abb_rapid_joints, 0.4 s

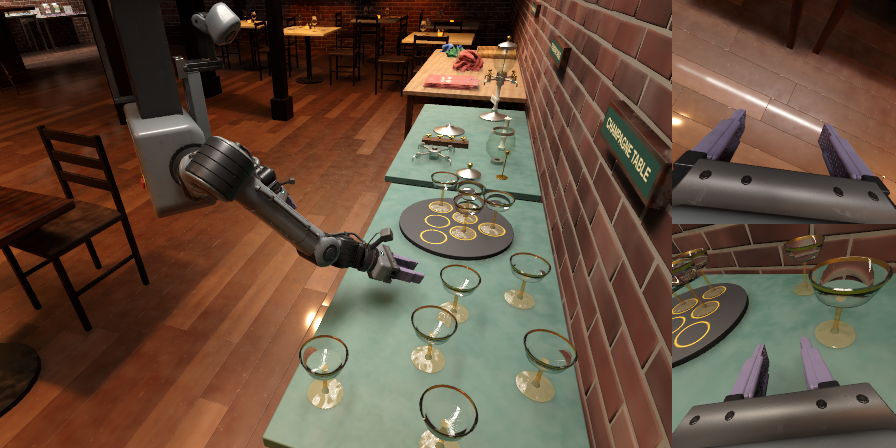R joints 10 120 -59 119 21 -27 -68, 450 -624 807, 85 -32 -42, -35 -94 -1, 42. L joints -1 25 0 104 -66 -50 -136, 468 254 530, 42 -25 -87, -54 -84 -2, 94. Torso joints 171. Base. Camera -103 -1234 1450, 40 75 -53, 88 -48 -1
T_ROB_R: MoveAbsJ [10.4,119.7,-59.2,119.2,21.4,-27.3,-67.7], vmax, fine, tool0;
T_ROB_R: g_MoveTo 41.6;
T_ROB_L: MoveAbsJ [-0.7,25.5,-0.4,103.9,-66.1,-49.5,-135.7], vmax, fine, tool0;
T_ROB_L: g_MoveTo 94.0;
Set_torso [170.5];
Set_base [0.0,0.0,0.0];

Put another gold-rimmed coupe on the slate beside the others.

T_ROB_R: MoveAbsJ [10.8,120.2,-66.2,110.1,26.5,-18.8,-65.4], vmax, fine, tool0;
T_ROB_L: MoveAbsJ [-0.6,25.5,-0.4,103.9,-66.1,-49.6,-135.6], vmax, fine, tool0;
Set_base [-0.1,-0.1,0.0];
